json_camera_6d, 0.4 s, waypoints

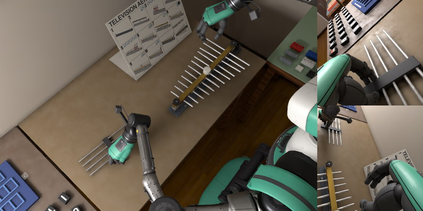R 189 -251 958, 0 49 87, -99 10 -6, 30, tips 15 24 124, 24 69 125, 6 69 125, -10 41 66, -21 39 60. L -158 202 1053, -2 50 87, 73 -58 35, 18, tips 15 -29 124, 24 -62 125, 6 -62 125, -10 -40 61, -21 -40 56. Base. Camera 1835, 0 -48 -87
{"right": {"position": [0.189, -0.251, 0.958], "rotation": [0.117, 0.867, -0.484, -0.993, 0.101, -0.061], "gripper": 0.030, "thumb": [0.015, 0.024, 0.124], "index": [0.024, 0.069, 0.125], "middle": [0.006, 0.069, 0.125], "ring": [-0.010, 0.041, 0.066], "little": [-0.021, 0.039, 0.060]}, "left": {"position": [-0.158, 0.202, 1.053], "rotation": [-0.678, -0.644, 0.355, 0.735, -0.580, 0.351], "gripper": 0.018, "thumb": [0.015, -0.029, 0.124], "index": [0.024, -0.062, 0.125], "middle": [0.006, -0.062, 0.125], "ring": [-0.010, -0.040, 0.061], "little": [-0.021, -0.040, 0.056]}, "base": [0.000, 0.000, 0.000]}

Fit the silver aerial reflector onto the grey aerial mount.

{"right": {"position": [0.187, -0.259, 0.941], "rotation": [0.127, 0.866, -0.484, -0.992, 0.109, -0.064], "gripper": 0.030, "thumb": [0.015, 0.023, 0.125], "index": [0.024, 0.070, 0.125], "middle": [0.006, 0.069, 0.125], "ring": [-0.010, 0.041, 0.065], "little": [-0.021, 0.039, 0.060]}, "left": {"position": [-0.126, 0.145, 1.016], "rotation": [-0.672, -0.650, 0.355, 0.740, -0.575, 0.349], "gripper": 0.004, "thumb": [0.018, -0.054, 0.115], "index": [0.022, -0.049, 0.121], "middle": [0.005, -0.050, 0.120], "ring": [-0.010, -0.041, 0.058], "little": [-0.021, -0.041, 0.053]}, "base": [0.000, 0.000, 0.001]}
